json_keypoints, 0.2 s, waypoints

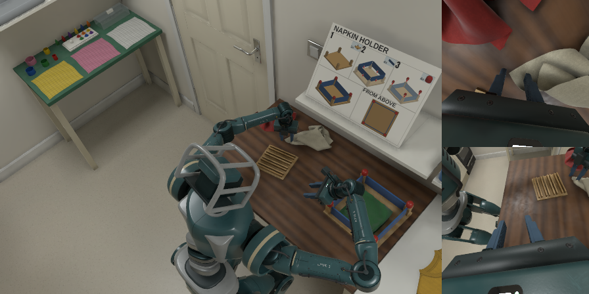R 367 -140 972, -19 74 -64, 97 25 0, 41. L 621 208 774, 2 -2 -100, 50 -87 3, 38. Base. Camera -317 -656 2369, 33 53 -78, 73 -67 -14
{"right": {"points": [389.5, -229.2, 1049.0, 337.5, -147.9, 971.6, 396.1, -132.7, 971.8]}, "left": {"points": [618.6, 210.8, 893.6, 635.4, 183.2, 774.4, 606.5, 233.5, 772.8]}, "base": [0.0, 0.0, 0.000]}

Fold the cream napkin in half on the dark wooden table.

{"right": {"points": [389.5, -229.6, 1049.3, 337.9, -147.9, 972.0, 396.6, -133.3, 972.0]}, "left": {"points": [619.1, 210.0, 889.2, 635.6, 183.1, 769.8, 606.6, 233.4, 768.6]}, "base": [-0.6, 0.0, 0.000]}
